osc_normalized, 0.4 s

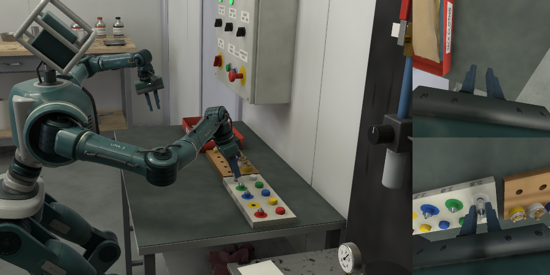R 592 -177 53, 34 -1 -94, 0 100 -1, 18. L 402 333 143, 21 0 -98, -98 0 -21, 20. Base. Camera 138 -1499 679, 24 91 -34, 97 -25 1

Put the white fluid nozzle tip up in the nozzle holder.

[0.000, 0.001, -0.046, 0.000, 0.000, 0.000, 0.73, 0.000, 0.000, 0.000, 0.000, 0.000, 0.000, 0.63, 0.000, 0.000, 0.000]
